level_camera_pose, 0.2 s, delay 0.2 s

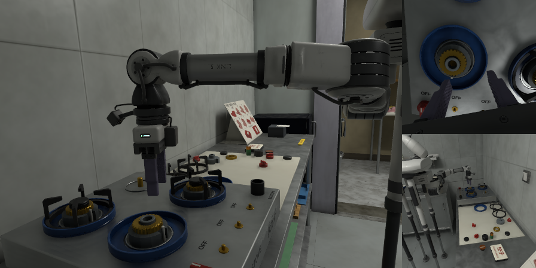R -97 182 489, -1 100 0, 7 1 100, 58. Base. Camera 372, -1 18 98, 100 5 0
R476546372499600500507501600058 B500500500

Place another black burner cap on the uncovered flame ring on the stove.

R490541393499600499509501600058
